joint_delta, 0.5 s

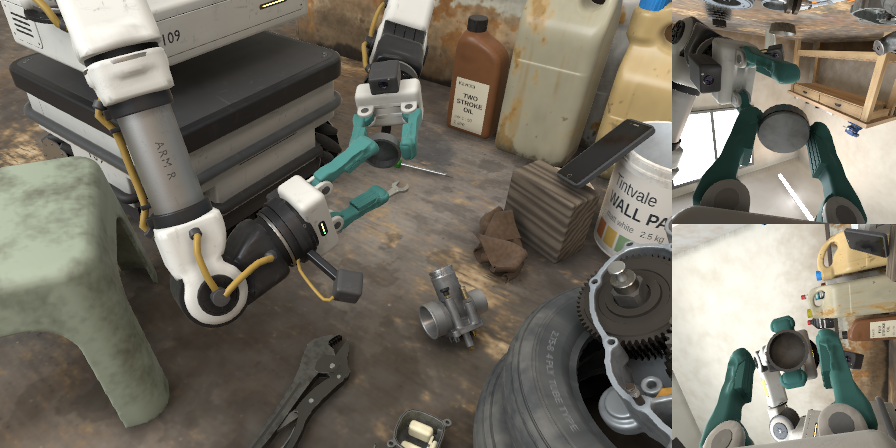R joints 25 79 5 75 -93 -103 -63, 520 -156 293, 25 93 26, 7 25 -97, 52. L joints 23 72 48 106 120 36 154, 509 -114 304, 49 -86 -18, 87 46 19, 38. Torso joints 42. Camera 795 -548 600, -50 61 -61, 78 63 -1

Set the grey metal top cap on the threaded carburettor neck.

R447563431372435576303505 L470450399466197432527490
